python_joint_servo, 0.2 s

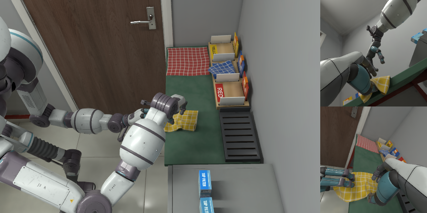R joints 86 21 -58 95 61 -72 -2, 746 107 101, 0 0 -100, 47 88 0, 47, tips 21 24 153, 30 92 154, 6 92 155. L joints 14 4 -8 110 18 20 -19, 667 138 21, 97 -5 -22, -22 2 -97, 22, tips 21 -37 153, 30 -79 155, 6 -79 155. Torso joints 425. Base. Camera 781 -649 1125, -8 62 -78, 100 3 -8
right.servo_j([1.498, 0.371, -1.013, 1.654, 1.071, -1.254, -0.033])
right.gripper.move(0.047)
right.move_thumb(0.021, 0.024, 0.153)
right.move_index(0.030, 0.092, 0.154)
right.move_middle(0.006, 0.092, 0.155)
left.servo_j([0.239, 0.071, -0.142, 1.922, 0.322, 0.346, -0.323])
left.gripper.move(0.022)
left.move_thumb(0.021, -0.037, 0.153)
left.move_index(0.030, -0.079, 0.155)
left.move_middle(0.006, -0.079, 0.155)
torso.move(0.425)
base.move(0.000, 0.000, 0.000)

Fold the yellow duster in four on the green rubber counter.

right.servo_j([1.475, 0.344, -1.033, 1.632, 1.008, -1.220, -0.007])
right.gripper.move(0.048)
left.servo_j([0.239, 0.072, -0.143, 1.923, 0.322, 0.346, -0.322])
left.move_thumb(0.022, -0.037, 0.153)
left.move_middle(0.006, -0.080, 0.155)
